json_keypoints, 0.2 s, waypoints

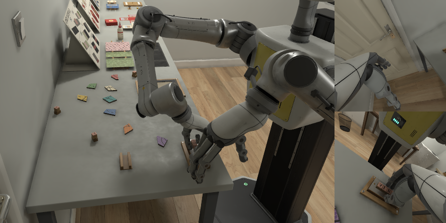R 420 16 47, 1 0 -100, -97 25 -1, 24, tips 15 31 134, 25 71 135, 7 72 135, -11 44 67. L 552 308 263, 0 0 -100, -100 0 0, 104, tips 9 10 133, 25 -112 135, 6 -113 135, -11 -113 131. Base. Camera 876 701 705, -37 -75 -54, -91 42 4
{"right": {"points": [418.9, 16.6, 166.5, 440.8, 10.9, 46.7, 398.4, 21.9, 46.4], "thumb": [15.4, 31.4, 134.0], "index": [25.3, 70.5, 135.4], "middle": [6.5, 72.4, 135.0], "ring": [-10.9, 44.1, 66.8]}, "left": {"points": [552.4, 308.6, 383.1, 490.1, 308.3, 263.3, 613.8, 308.4, 262.9], "thumb": [8.8, 9.9, 133.1], "index": [24.9, -112.5, 134.8], "middle": [6.5, -112.6, 135.3], "ring": [-11.4, -113.2, 131.3]}, "base": [0.0, 0.0, 0.000]}

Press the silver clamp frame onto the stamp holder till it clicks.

{"right": {"points": [419.7, 17.7, 195.7, 454.7, 8.5, 75.7, 384.8, 26.6, 75.6], "thumb": [12.6, 16.6, 133.8], "index": [25.7, 84.7, 135.1], "middle": [6.5, 85.2, 135.2], "ring": [-10.9, 43.7, 71.3]}, "left": {"points": [551.8, 308.4, 383.8, 489.8, 308.3, 263.9, 613.5, 308.3, 263.7]}}
